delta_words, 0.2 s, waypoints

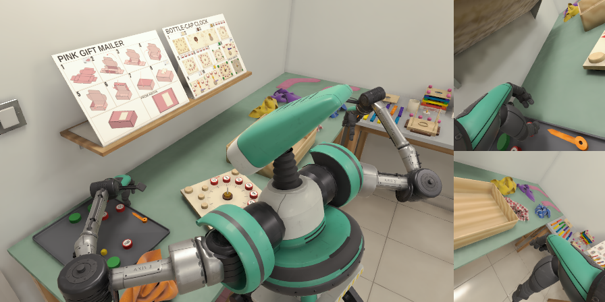R 502 617 1098, -2 100 0, 11 1 99, 96, tips 15 -12 123, 21 106 124, 4 106 125, -13 107 122, -28 104 102. L -352 757 845, 0 97 24, 8 24 -97, 37, tips 15 -21 124, 24 -72 125, 6 -73 125, -10 -40 66, -21 -39 59. Base. Camera 824, 0 55 84, 100 -1 0

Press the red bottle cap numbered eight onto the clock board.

R right 0t500500500 L left 52 down 11 away 19 tipaway 2 ccw 18 tipleft 1t500500500i500500500m500501500r500500500l500499499 B500500500
